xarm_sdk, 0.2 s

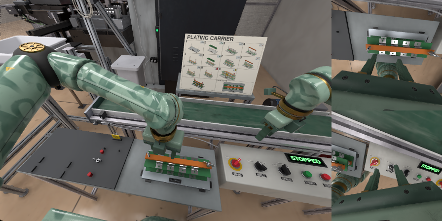R 446 -302 994, 0 0 -100, 54 -84 0, 41. L 333 49 968, -1 0 -100, -13 -99 0, 55. Base. Head 9 46. Camera 147 13 1372, 69 11 -72, 16 -99 0
right.set_servo_cartesian([445.7, -302.3, 993.9, -179.8, 0.0, 32.6])
right.set_gripper_position(316)
left.set_servo_cartesian([332.5, 49.3, 968.2, 179.8, 0.3, -7.6])
left.set_gripper_position(424)
base.move(0.0, 0.0, 0.0)
head.move(9.3, 45.9)

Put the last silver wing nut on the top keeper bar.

right.set_servo_cartesian([445.5, -302.0, 994.3, -179.8, 0.0, 32.6])
left.set_servo_cartesian([329.5, 110.8, 962.6, 180.3, 0.5, -6.1])
base.move(0.2, -0.2, 0.0)
